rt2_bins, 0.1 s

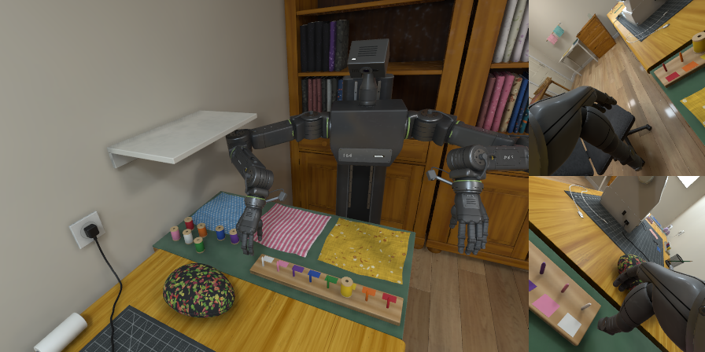R 584 -314 100, 0 0 -100, 99 -14 0, 54, tips 13 6 104, 19 72 105, 5 73 105, -9 34 55, -18 33 50. L 522 224 158, 0 0 -100, -100 0 0, 81, tips 13 10 103, 18 -89 104, 3 -90 105, -11 -90 102, -24 -88 86. Base. Camera 1212 -49 673, -85 -29 -45, -28 96 -9

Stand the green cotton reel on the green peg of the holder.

0 124 113 128 128 129 125 84 128 128 128 128 128 128 128 128 128 128 128 128 128 128 128 128 128 128 128 128 128 0 128 128 128 128 128 128 128 128 128 128 128 128 128 128 128 128 128 128
